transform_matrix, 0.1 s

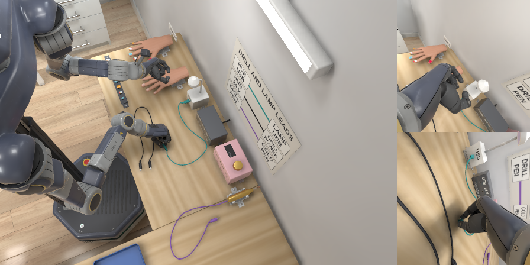R 388 48 816, 23 -41 -88, 85 53 -2, 0, tips 15 39 125, 15 59 127, 6 44 74, -10 41 66, -21 39 60. L 430 250 1021, 77 -20 -61, -5 -97 26, 12, tips 17 -28 107, 17 -66 107, 6 -44 75, -10 -40 66, -21 -39 60. Base. Camera 426 -469 2069, 9 41 -91, 100 -7 6
right matrix: -0.475 0.849 0.230 0.388 0.745 0.528 -0.409 0.048 -0.468 -0.023 -0.883 0.816; gripper: 0.000; thumb: 0.015 0.039 0.125; index: 0.015 0.059 0.127; middle: 0.006 0.044 0.074; ring: -0.010 0.041 0.066; little: -0.021 0.039 0.060
left matrix: 0.637 -0.055 0.769 0.430 0.163 -0.965 -0.204 0.250 0.754 0.255 -0.606 1.021; gripper: 0.012; thumb: 0.017 -0.028 0.107; index: 0.017 -0.066 0.107; middle: 0.006 -0.044 0.075; ring: -0.010 -0.040 0.066; little: -0.021 -0.039 0.060
base: 0.000 0.000 0.000

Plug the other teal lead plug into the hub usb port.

right matrix: -0.479 0.849 0.221 0.387 0.743 0.527 -0.413 0.047 -0.468 -0.034 -0.883 0.813; thumb: 0.016 0.047 0.122; index: 0.017 0.049 0.123; middle: 0.006 0.044 0.071; ring: -0.010 0.041 0.064; little: -0.021 0.039 0.057
left thumb: 0.017 -0.028 0.106; middle: 0.006 -0.044 0.074; little: -0.022 -0.039 0.060
